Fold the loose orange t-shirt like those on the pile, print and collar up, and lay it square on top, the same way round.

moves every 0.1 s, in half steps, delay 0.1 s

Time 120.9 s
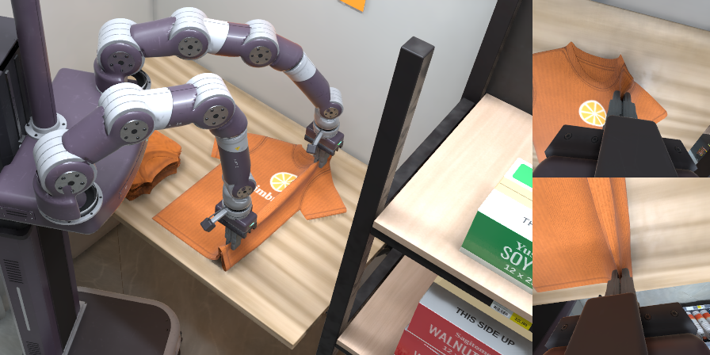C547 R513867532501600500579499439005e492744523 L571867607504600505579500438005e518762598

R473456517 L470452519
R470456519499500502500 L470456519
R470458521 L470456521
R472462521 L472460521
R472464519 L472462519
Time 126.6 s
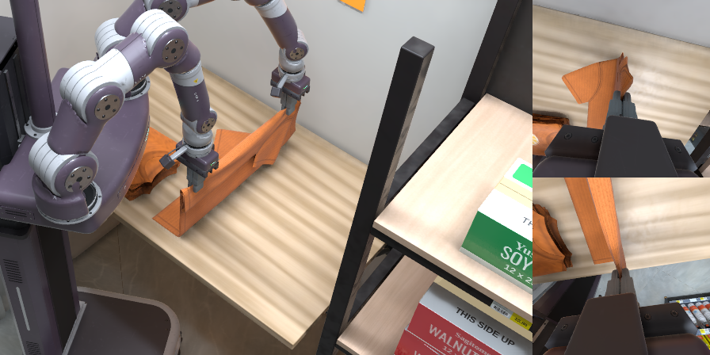C547 R488839551500600500579500439005e468718534 L546839626506600507579500439005e502727609

R517514482 L517512484505500497500
R517514484 L517512484505500497500
R517514484 L519512484
R517516482 L519514484
R519518482 L519516482501500498500
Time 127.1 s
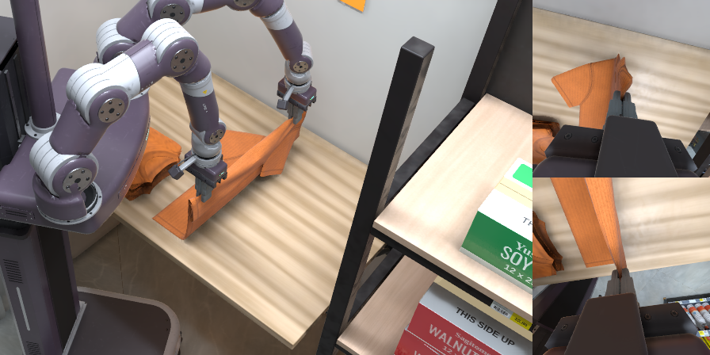C547 R494843547500600500579500439005e473721532 L552843622508599510579500439005e506731606

R519520482 L517520482
R520522480 L520522480502500499500
R520522480 L520522480
R520524480502500501500 L520524480
R520526480 L520524480500500500500
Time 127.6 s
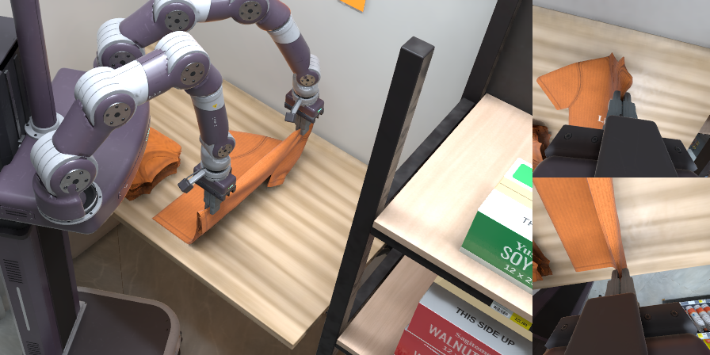C547 R499849542499600500579500439005e479727530 L557850617508599512579501439005e510738603

R520526480 L519526482502500501500
R519528482500500500500 L521526483502500501500
R519528482502500501500 L520526480
R519526482502500501500 L520526480500500500500
R518526480502500501500 L519526482502500501500
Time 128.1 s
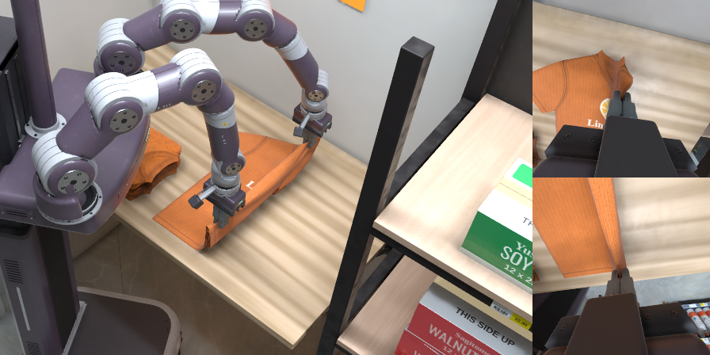C547 R505857538498600501579502439005e485734527 L563857613507599512579502439005e514747600

R517526482 L519524482
R519524482502500501500 L517524484502500501500
R517524482501500502500 L517522484501500502500
R517524482 L517522482
R517524484502500501500 L519522482502502501500
